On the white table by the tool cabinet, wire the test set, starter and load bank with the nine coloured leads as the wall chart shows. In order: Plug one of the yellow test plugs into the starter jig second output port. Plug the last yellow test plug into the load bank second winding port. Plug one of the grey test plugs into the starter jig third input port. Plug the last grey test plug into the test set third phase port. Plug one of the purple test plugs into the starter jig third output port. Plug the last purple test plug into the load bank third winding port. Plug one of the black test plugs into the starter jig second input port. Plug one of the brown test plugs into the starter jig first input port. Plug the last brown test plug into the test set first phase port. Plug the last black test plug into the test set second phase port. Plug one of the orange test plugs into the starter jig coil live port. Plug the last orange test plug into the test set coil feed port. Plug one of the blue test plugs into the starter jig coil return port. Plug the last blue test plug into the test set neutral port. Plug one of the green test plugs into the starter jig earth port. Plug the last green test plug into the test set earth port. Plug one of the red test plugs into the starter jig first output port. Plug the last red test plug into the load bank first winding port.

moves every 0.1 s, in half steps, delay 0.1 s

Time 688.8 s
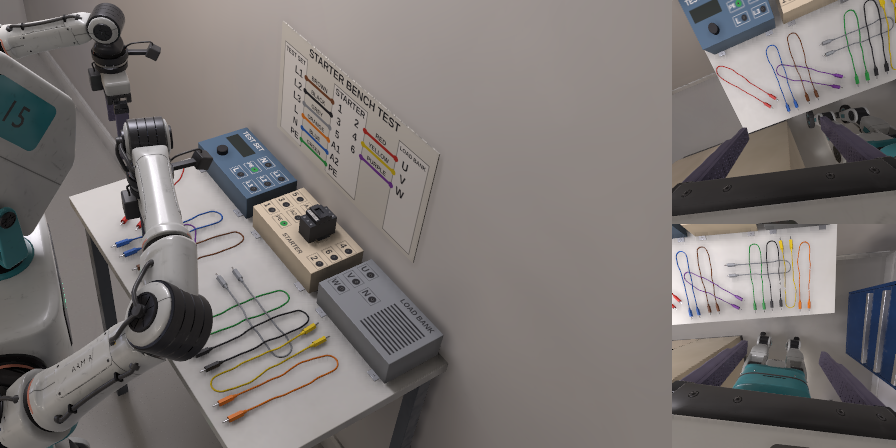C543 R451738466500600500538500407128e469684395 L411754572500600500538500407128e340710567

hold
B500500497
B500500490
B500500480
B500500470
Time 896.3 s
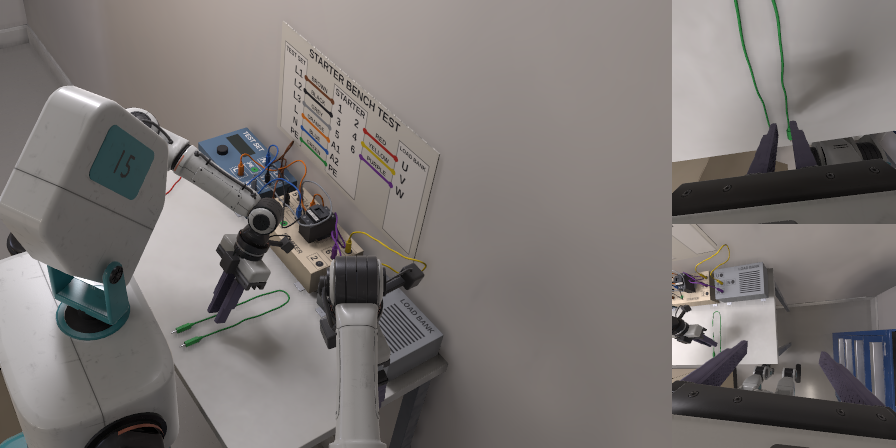C543 R532731417511596525539520410128e524703334 L468819506463590475556500417022e426729544

hold
L499500497499500502500
hold
hold
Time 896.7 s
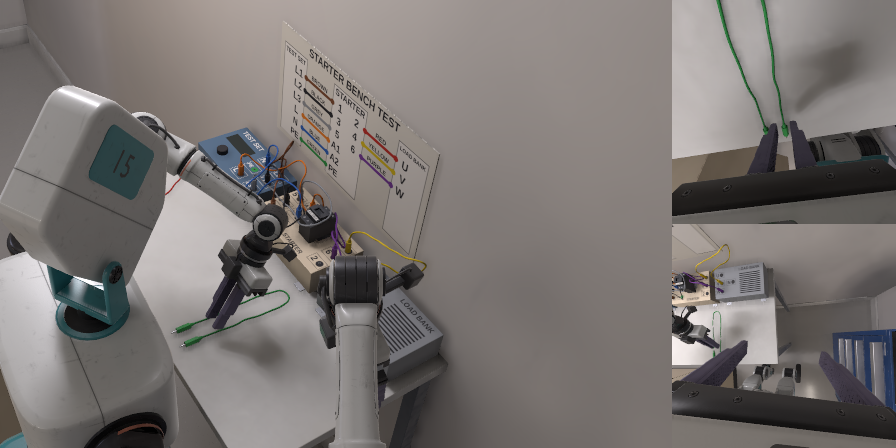C543 R532731417511596526539520410128e524703334 L468819503460588474555500416022e429730543

L479502489494500508500
L459504475487498518500
L454512470483498525500
L459520475481500529500e524534492
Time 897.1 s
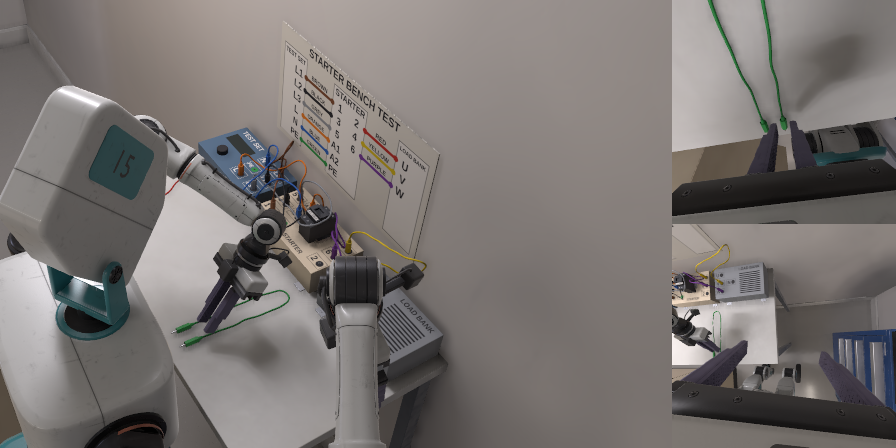C543 R532731417511596526539520410128e524703334 L461820499450580467555500417022e430734543

L473528482481500529500e537536485
L487532491484500523500e536540482
L496526498490500515500
L500516500
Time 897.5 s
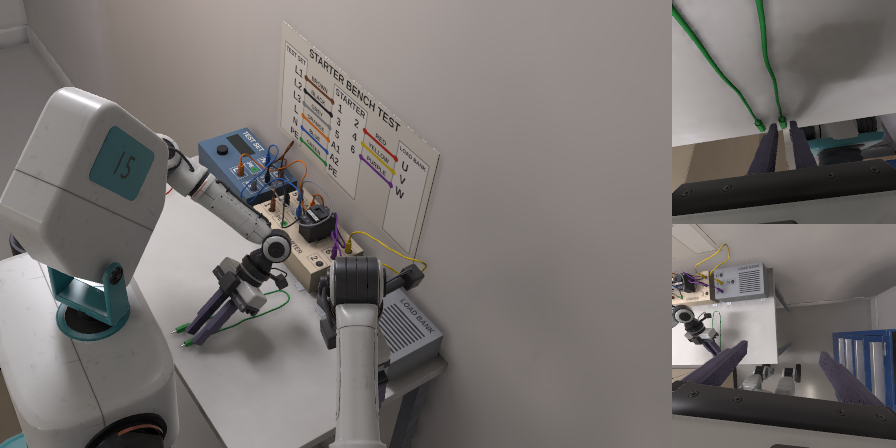C543 R532731417510596526539520410128e524704334 L457826497438567458555500417022e436741540

hold
L500502500
L500500500500500500500
L500500500500500500478
hold
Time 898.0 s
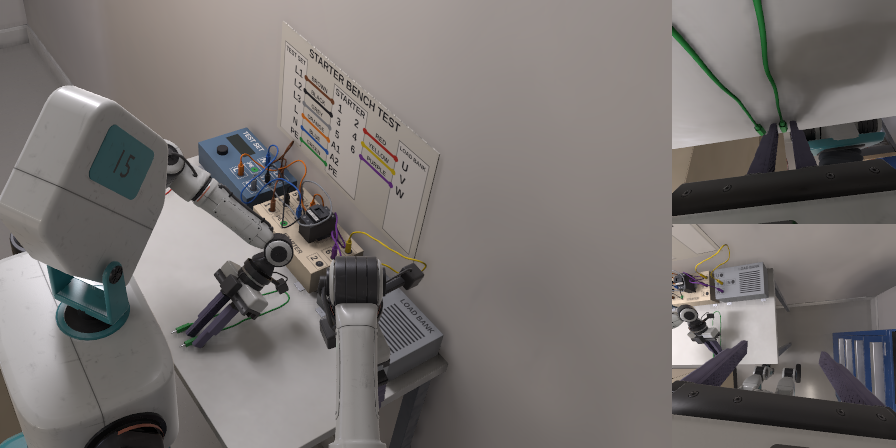C543 R532731417510596526539520410128e524703334 L457827497437566458555500417022e438743539

hold
hold
hold
hold
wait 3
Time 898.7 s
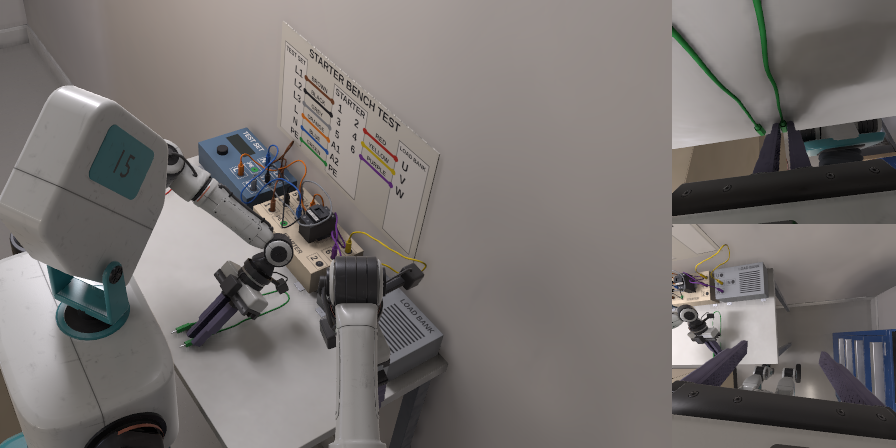C543 R532731417510596526539520410128e524703334 L457827497437566458555500417013e437743539

hold
L503482504505502494500
L505464512509504487500
L515452528513508479500
L525450544515510474500
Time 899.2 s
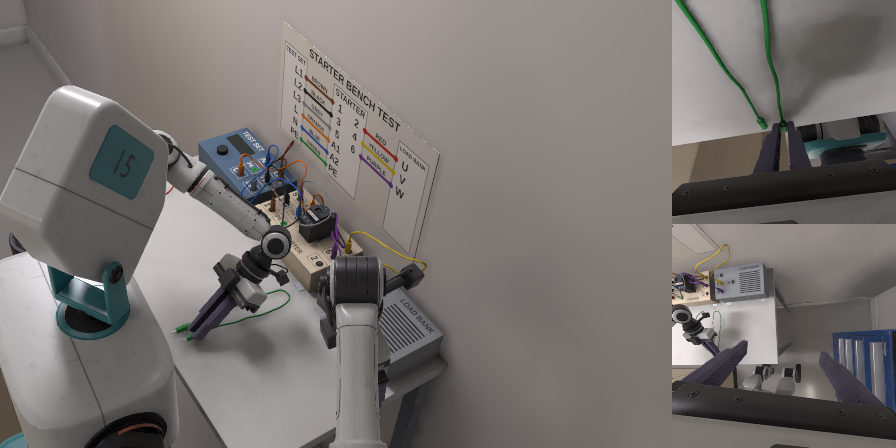C543 R532731416510596526539520410128e524703334 L458822499441572463554500416013e435739541

L535450560517510471500
L539454569517510471500
L539458573517510471500e465458507
L537460573517512471500e463462506
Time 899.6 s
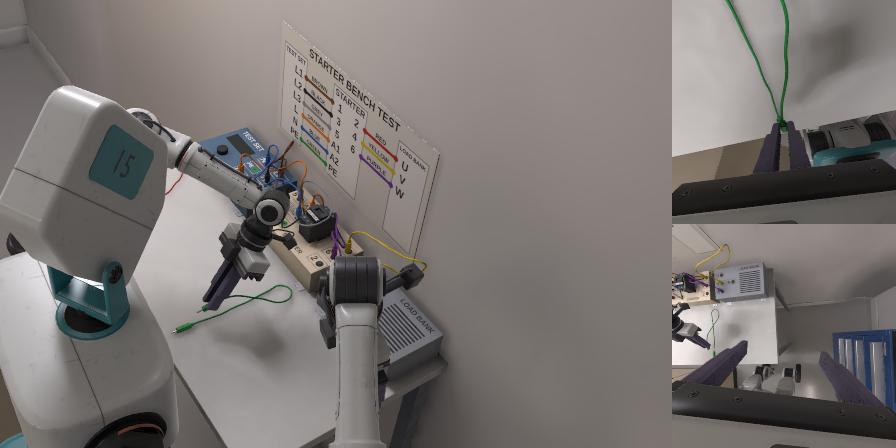C543 R532731417510596526539520410128e524703334 L466812512457587477547500412013e427729544

L537460573516512468500e456470507
L537458573514510467500e453478508
L537460573514510467500e452482507
L536460572514510467500
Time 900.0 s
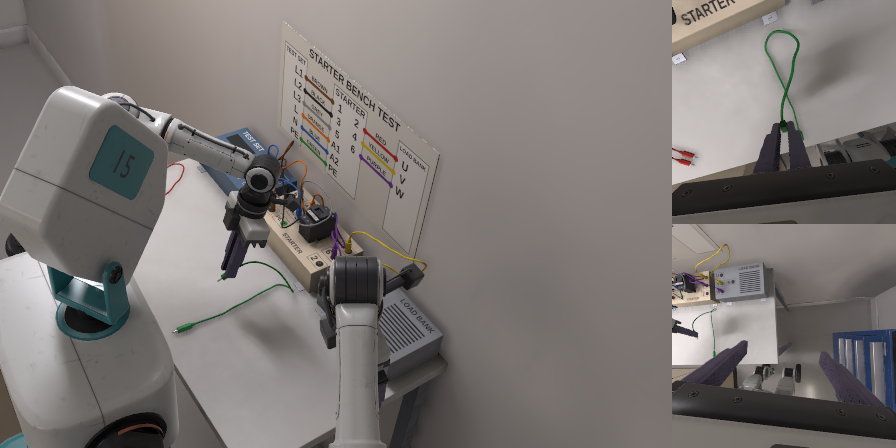C543 R532731417510596526539520410128e524704334 L474803528478597490540499408013e418722545

L536462572514510467500
L535462573512512468500
L535462573512512468500
L536462574513510466500
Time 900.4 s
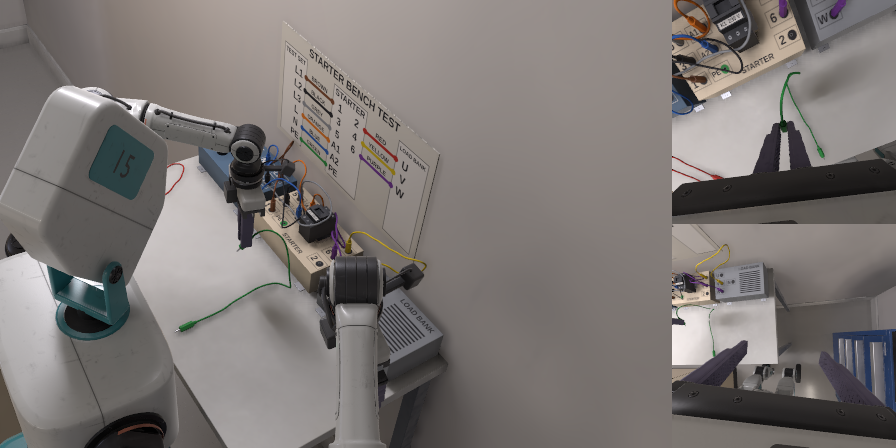C543 R532731416510596526539520410128e524703334 L482794544502600500531499405013e407721547

L535466573511510465500
L535468573509510464500
L534472575509510464500e460512500
L536476576508510466500
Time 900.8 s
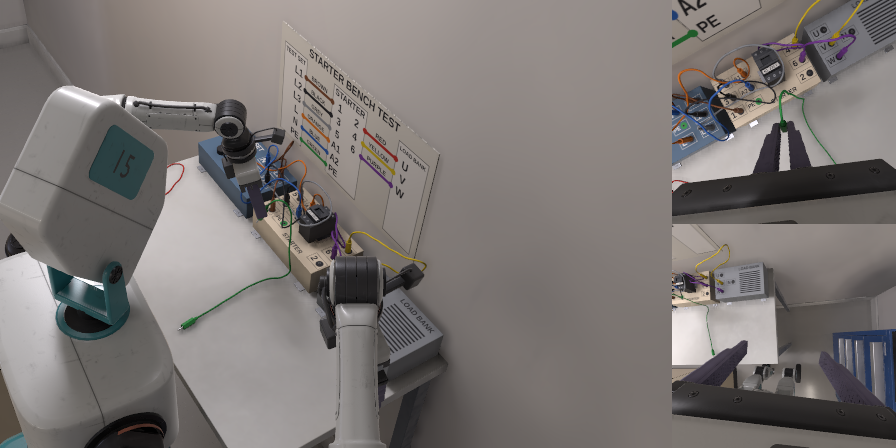C543 R532731417510596526539520410128e524703334 L489787560528596506524499403013e397724547

L536490574508510466500
L534510571507510463500
L520544550506510465500
L503570524506508470500
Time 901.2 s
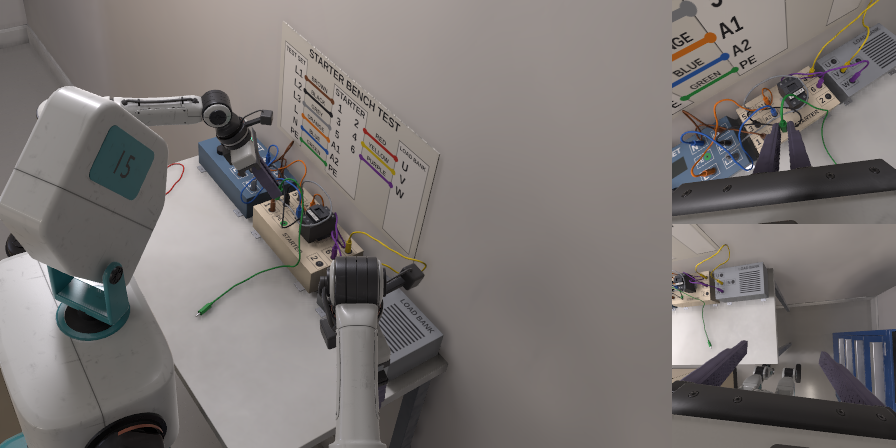C543 R532731417510596526539520410128e524704334 L497789576554584508515500401013e389730547

L497574505503506477500
L496560498502504483500
L499542497
L501528498
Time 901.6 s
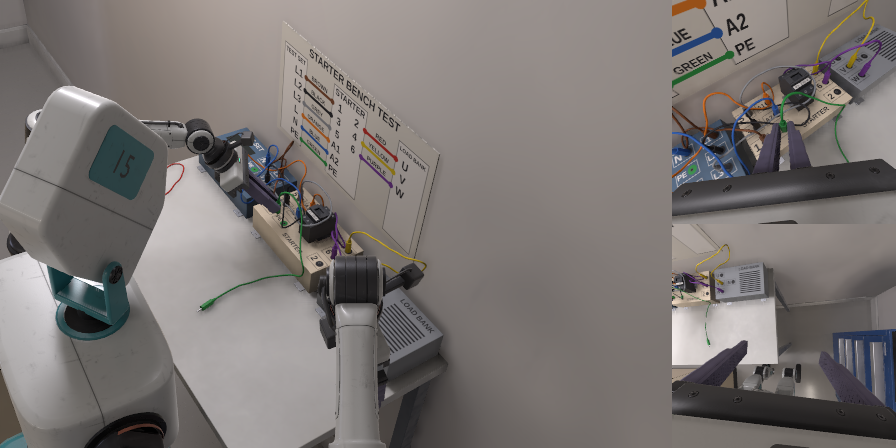C543 R532731417510596526539520410128e524704334 L496801577565576508511500401013e383735547

L503516499500500500500
L507510499
L514504498
L521502499e519494503
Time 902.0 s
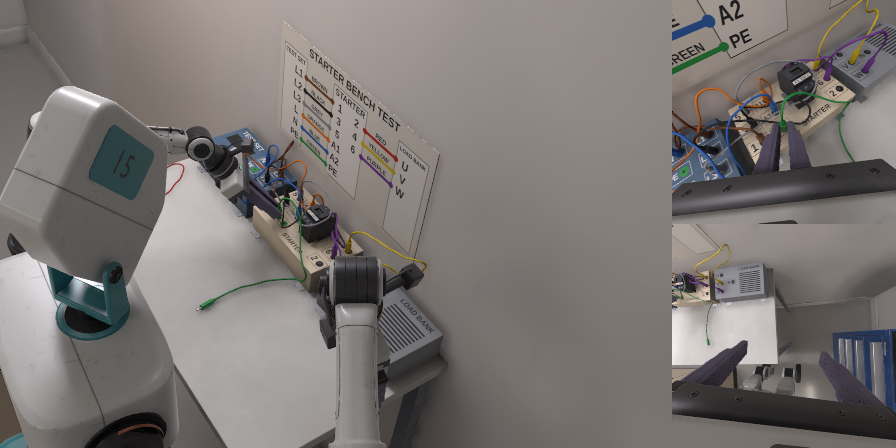C543 R532731417511596526539520410128e524704334 L497804577565575508511500401013e384736547

L518500500e521492504
L513500500
L507502499
L503504499
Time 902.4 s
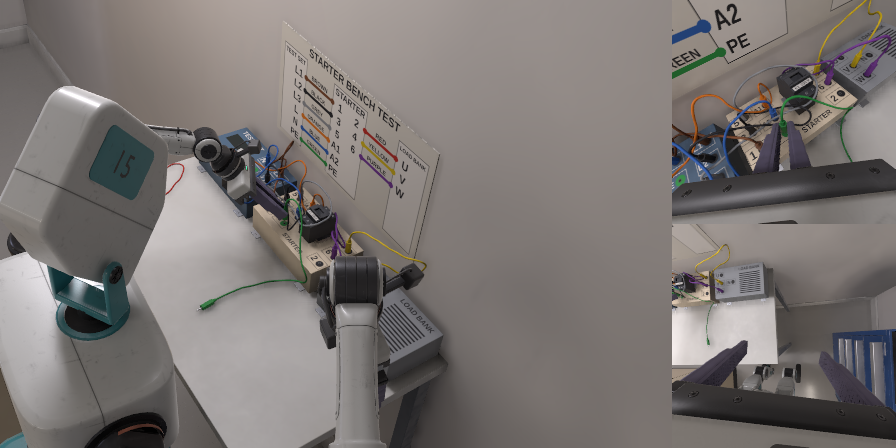C543 R532731417511596526539520410128e524704334 L501804577565575508511500401013e388735547

L498510499
L498516499
L498518499
hold
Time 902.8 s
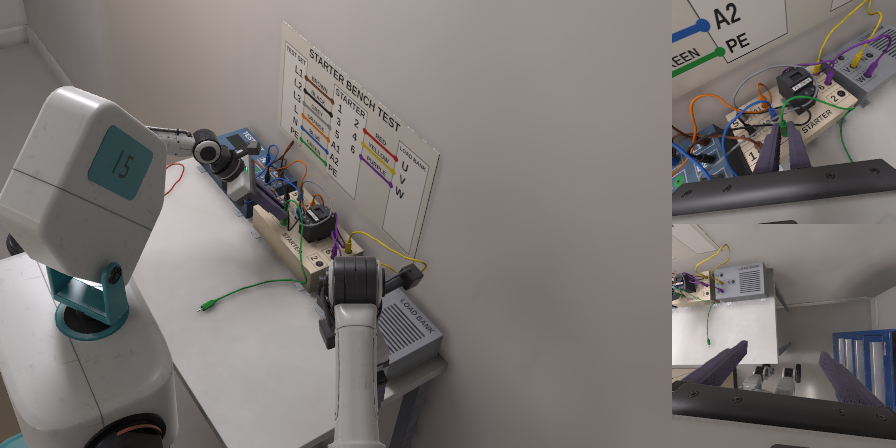C543 R532731416511596526539520410128e524703334 L501806577566575508511500401013e388736548

hold
hold
hold
hold
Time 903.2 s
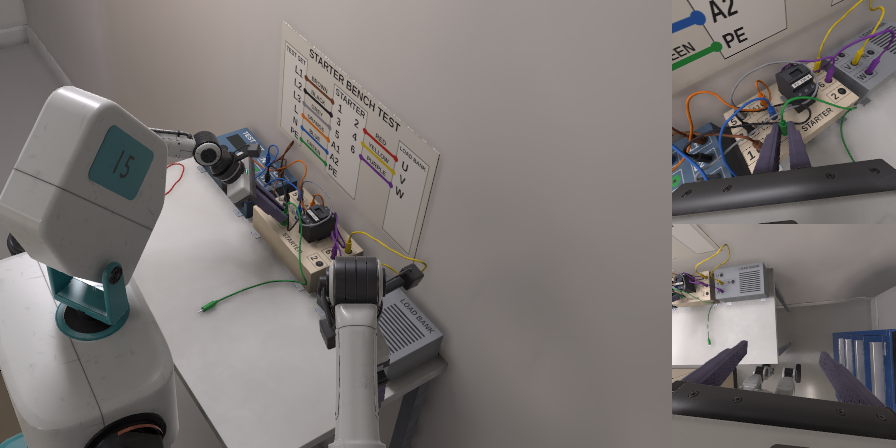C543 R532731416511596526539520410128e524704334 L501807577565575508511500401013e388736548

L497514501499502502500
L496524500498502504500
L494536499496500507500
L489544499497500510500
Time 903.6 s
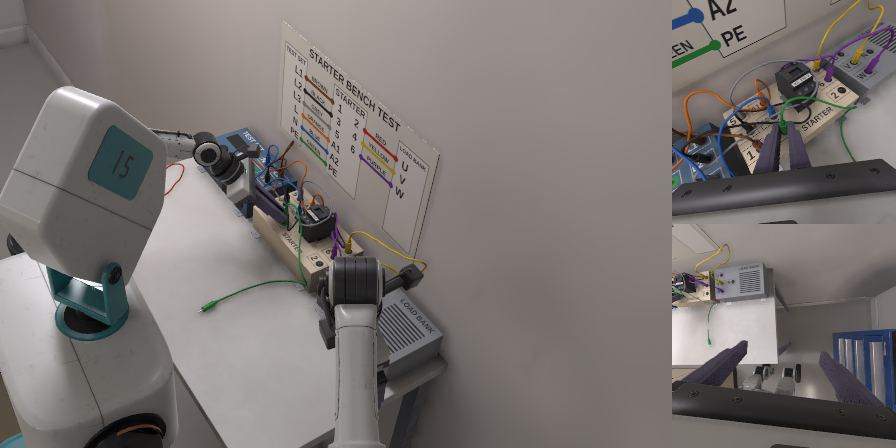C543 R532731416511596526539520410128e524703334 L501808577566575507511500401013e388736548

L489538499
hold
L494526499498500508500
L496514498500500504500
